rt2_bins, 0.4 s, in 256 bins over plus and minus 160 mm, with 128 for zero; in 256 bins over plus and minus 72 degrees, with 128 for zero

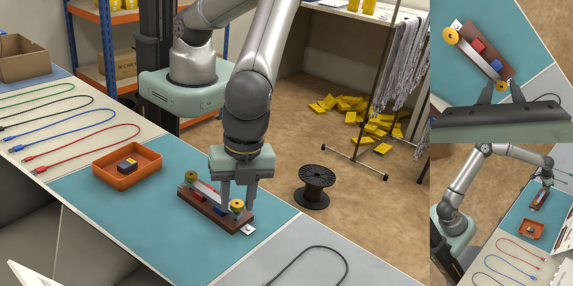R 540 -339 857, 1 0 -100, 60 80 1, 36. Base. Camera 896 -790 1337, -58 62 -52, 71 71 5

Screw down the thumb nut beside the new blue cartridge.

0 128 128 128 128 128 210 172 128 128 128
